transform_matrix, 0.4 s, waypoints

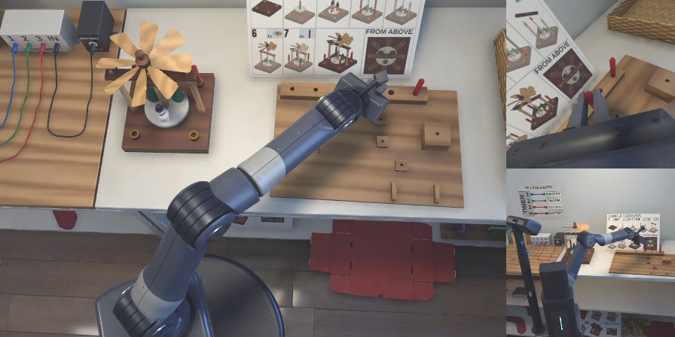R 394 -656 128, 42 -68 -60, -85 -53 0, 12. Base. Camera -93 -292 1156, 34 -3 -94, -27 -96 -7
matrix: 0.321 -0.848 0.422 0.394 -0.507 -0.530 -0.680 -0.656 0.800 0.004 -0.600 0.128; gripper: 0.012
base: 0.000 0.000 0.000

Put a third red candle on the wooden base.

matrix: 0.365 -0.801 0.475 0.398 -0.481 -0.599 -0.640 -0.510 0.797 0.005 -0.604 0.124; gripper: 0.007
